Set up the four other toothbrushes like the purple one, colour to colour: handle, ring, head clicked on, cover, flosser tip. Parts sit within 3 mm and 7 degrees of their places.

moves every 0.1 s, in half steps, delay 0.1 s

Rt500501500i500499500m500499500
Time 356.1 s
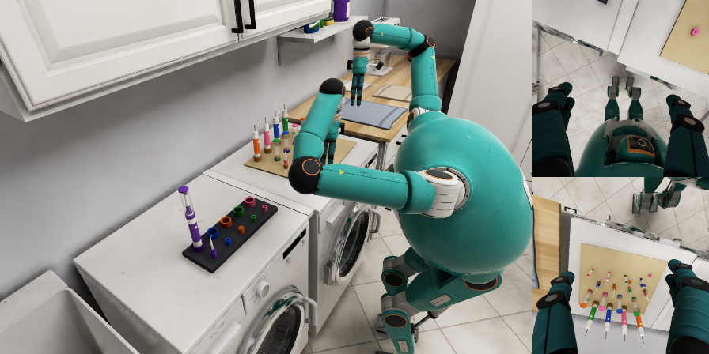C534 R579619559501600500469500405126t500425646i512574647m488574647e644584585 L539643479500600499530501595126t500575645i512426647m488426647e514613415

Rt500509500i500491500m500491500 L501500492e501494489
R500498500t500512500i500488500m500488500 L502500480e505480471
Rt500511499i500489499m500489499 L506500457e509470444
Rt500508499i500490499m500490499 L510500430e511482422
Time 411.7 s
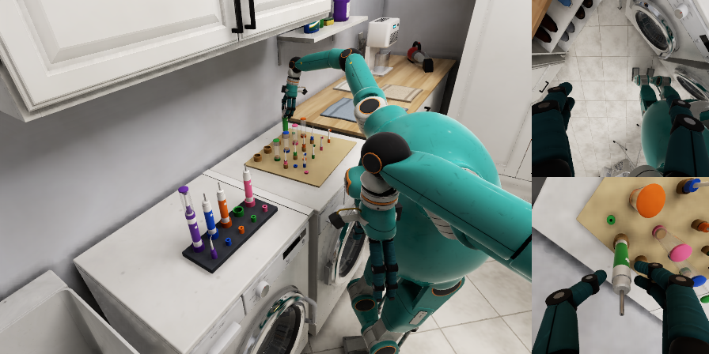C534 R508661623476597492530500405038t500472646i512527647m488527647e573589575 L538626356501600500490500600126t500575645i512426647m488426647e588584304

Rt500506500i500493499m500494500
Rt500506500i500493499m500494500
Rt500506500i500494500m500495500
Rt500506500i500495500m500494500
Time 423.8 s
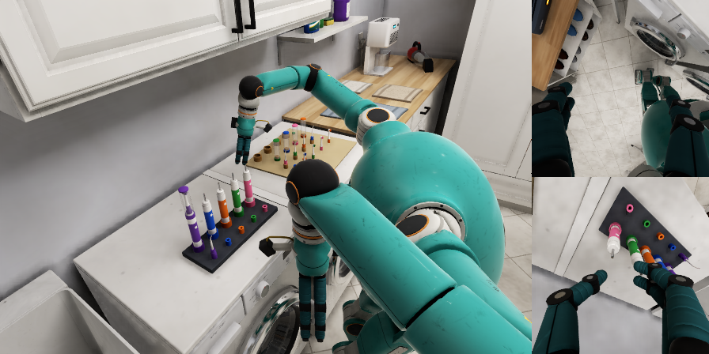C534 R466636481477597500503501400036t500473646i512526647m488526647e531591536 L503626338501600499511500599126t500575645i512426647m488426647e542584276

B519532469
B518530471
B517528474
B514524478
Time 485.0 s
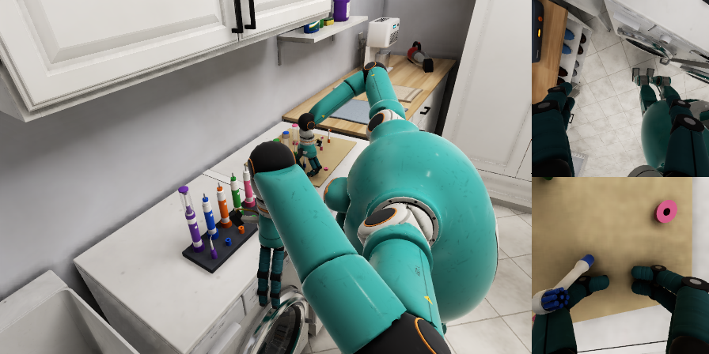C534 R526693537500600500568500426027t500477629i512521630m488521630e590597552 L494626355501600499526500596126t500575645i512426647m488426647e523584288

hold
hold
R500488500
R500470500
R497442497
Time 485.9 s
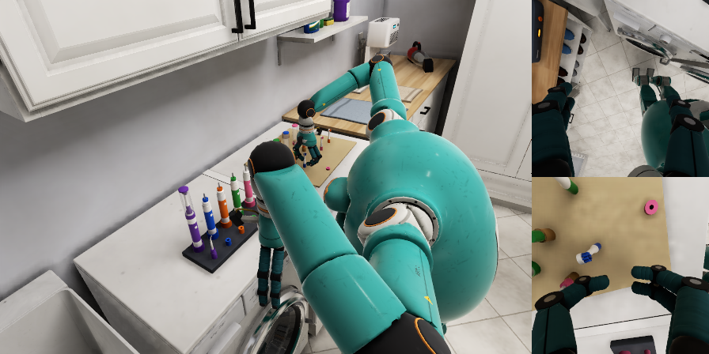C534 R525676534500600500568500426027t500477629i512521630m488522631e595589549 L494626355501600499526500596126t500575645i512426647m488426647e523584288

R520456496
R540460509e548464474
R562466519e567456462
R574478525
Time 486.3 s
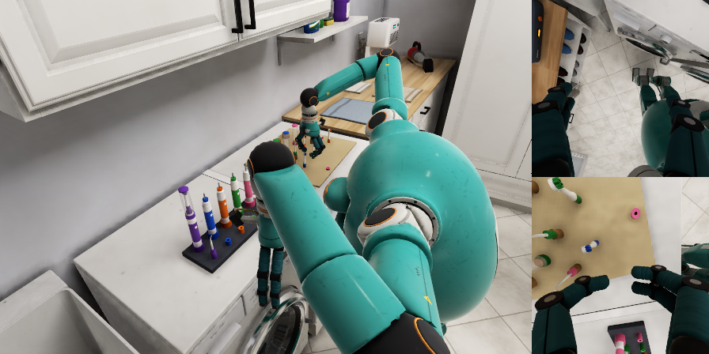C534 R532666534500600500568500426027t500477629i512521630m488522631e605581543 L494626355501600499526500596126t500575645i512426647m488426647e523584289

R577492525
R560510523
R540524521
R525548518
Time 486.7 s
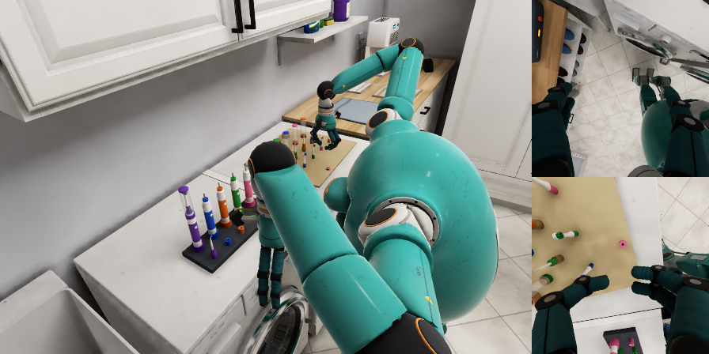C534 R545665539500600500567500426027t500477629i512521630m488522631e614575535 L494626355501600499526500596126t500575645i512426647m488426647e523584288

R514568511
R508566507
R503548503
R500528500
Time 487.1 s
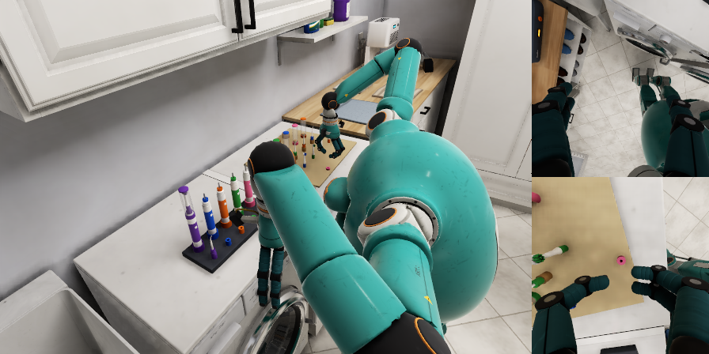C534 R549677542500600499568499426027t500477629i512521630m488522631e611576537 L494626355501600499526500596126t500575645i512426647m488426647e523584288

R500514500
R500506500
R498504501
R498504501
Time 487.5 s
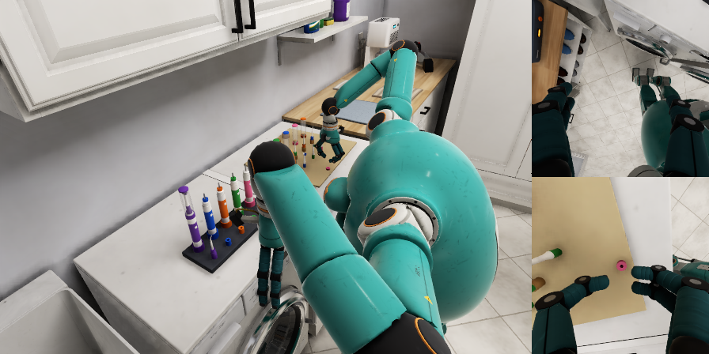C534 R549682542500600499567500426027t500477629i512521630m488522631e609577539 L494626355501600499526500596126t500575645i512426647m488426647e523584288

R500502500
hold
hold
hold
R502512499
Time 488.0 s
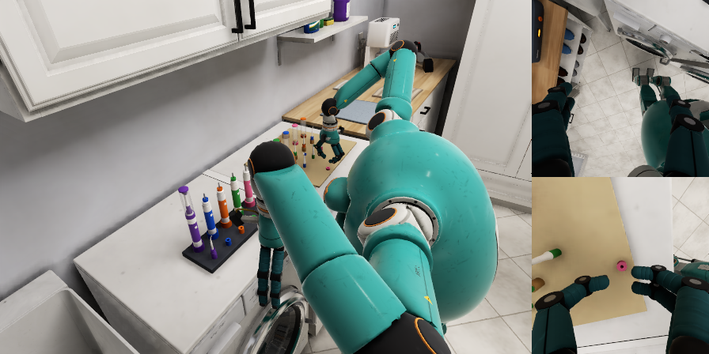C534 R549682542500600499567500426027t500477629i512521630m488522631e609577539 L494626355501600499526500596126t500575645i512426647m488426647e523584288

R502526499
R502542499
R502548499
R502536499
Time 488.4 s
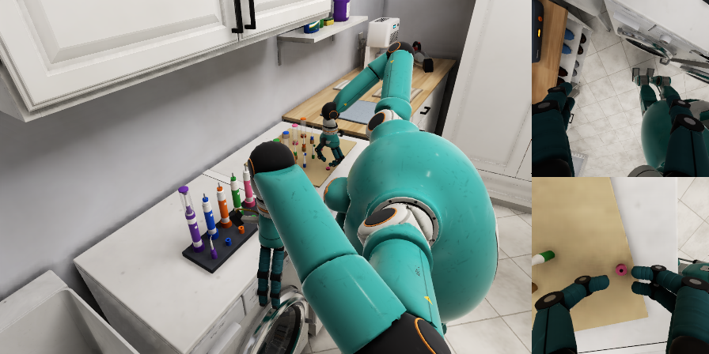C534 R549687541500600499567500426027t500477629i512521630m488522631e607579541 L494626355501600499526500596126t500575645i512426647m488426647e523584288

R500520500
R500510500
R500508500
hold
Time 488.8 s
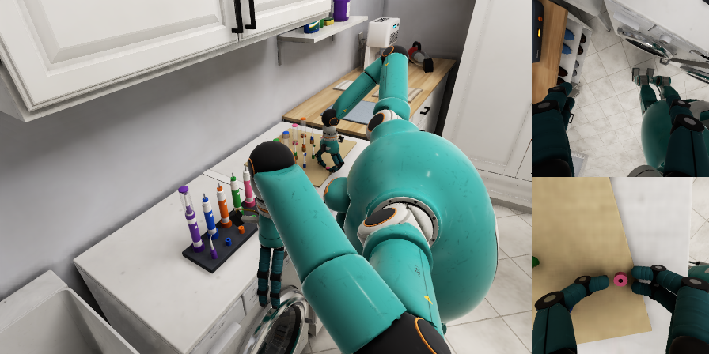C534 R549693541500600499567500426027t500477629i512521630m488522631e604582544 L494626355501600499526500596126t500575645i512426647m488426647e523584288

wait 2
R498502501
R497504503
hold
R497504503
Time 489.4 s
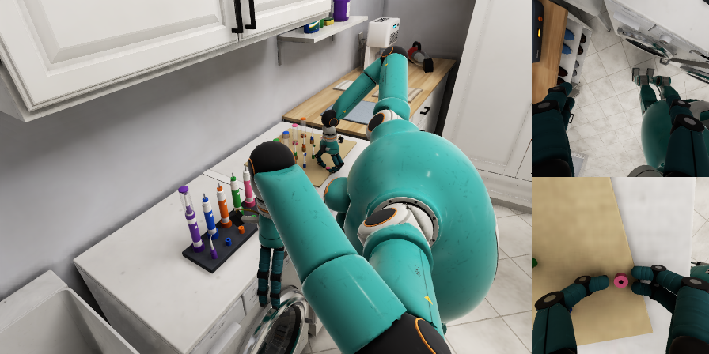C534 R549694541500600499567500426027t500477629i512521630m488522630e604583544 L494626355501600499526500596126t500575645i512426647m488426647e523584288

Ri500500501
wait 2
Rt500505501i500496501m500495501
Rt500505500
Ri500495500
Rt500503500i500495500m500495500
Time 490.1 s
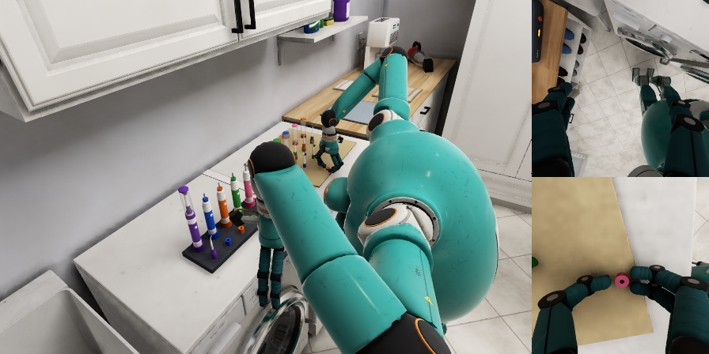C534 R549694541500600499567499426020t500481629i512518630m488518630e604583544 L494626355501600499526500596126t500575645i512426647m488426647e523584288

Ri500495500m500495500
R500504500t500503500i500496500
Rt500503500i500496500m500496500
Rt500503501i500496501m500496501
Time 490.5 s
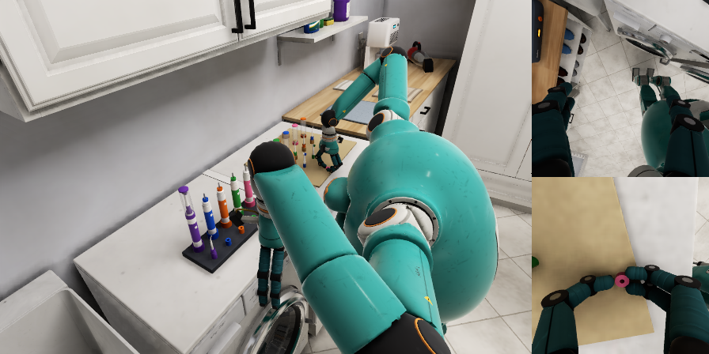C534 R549694542500600499567500426012t500484629i512513630m488513630e604583544 L494626355501600499526500596126t500575645i512426647m488426647e523584288

Rt500501501i500496501m500496501
Rt500499500i500501500m500501500
Rt500502498i500499499m500499499
Rt500503498
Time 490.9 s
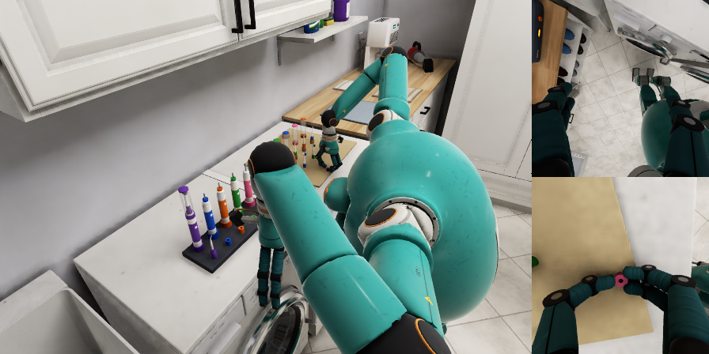C534 R549694541500600499567500426010t500485629i512511630m488511630e604583544 L494626355501600499526500596126t500575645i512426647m488426647e523584288

R500498500i500498499m500498499
R500490500
R500482500
R500480500
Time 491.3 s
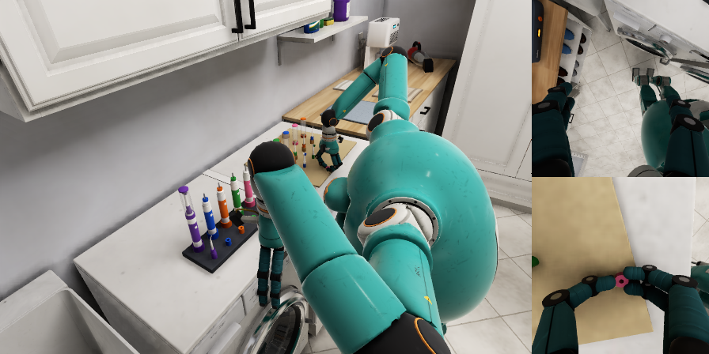C534 R549692541500600499567500426009t500486629i512512630m488511630e605582543 L494626355501600499526500596126t500575645i512426647m488426647e523584288

R500484500
R498490501
hold
R500498500
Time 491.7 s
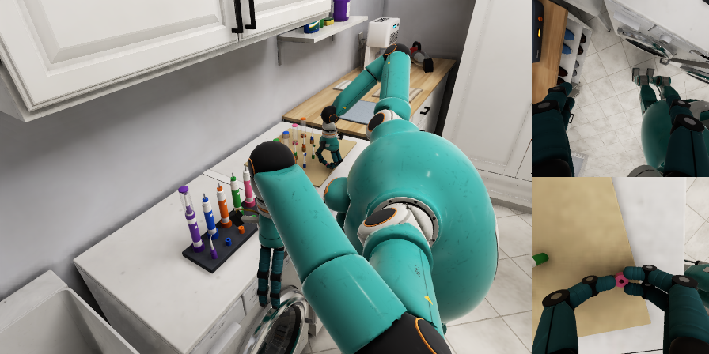C534 R549689542500600499567500426009t500486629i512512630m488511630e605580542 L494626355501600499526500596126t500575645i512426647m488426647e523584288

hold
hold
hold
R499488498
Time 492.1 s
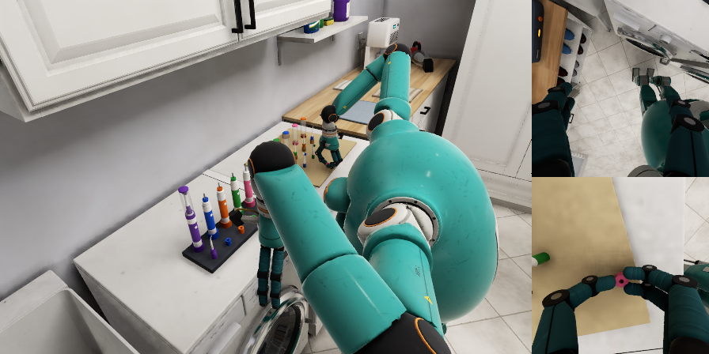C534 R549689542500600499567500426009t500486629i512512630m488511630e606580542 L494626355501600499526500596126t500575645i512426647m488426647e523584288

R496470495
R487450490e518490488
R472434481e517496492
R452430467
